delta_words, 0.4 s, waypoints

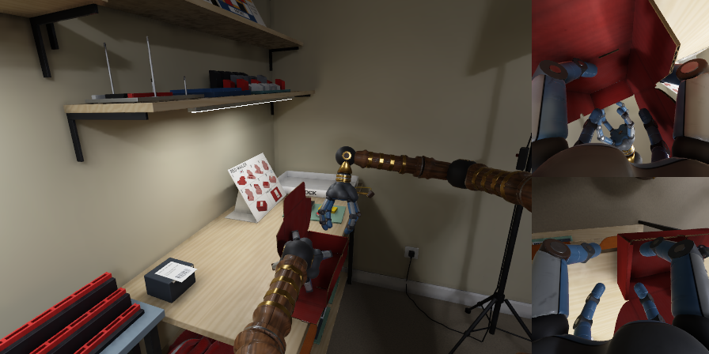R 268 537 1067, -14 95 -29, -92 -23 -31, 93, tips 0 -57 179, 58 0 179, -2 56 179, -58 0 179. L 105 571 886, 14 57 81, -97 22 1, 115, tips 0 68 179, 64 0 178, 0 -67 179, -68 0 179. Base. Camera 1439, -1 29 96, 100 4 0

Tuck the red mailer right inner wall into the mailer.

R left 11 down 24 away 15 tipnear 12 cw 1 tipleft 5 open 2t500500500i500500500m501502501r500500500 L left 5 down 17 near 1 tipaway 1 tipleft 1 close 1t500499501i550515492m500500500r500499500
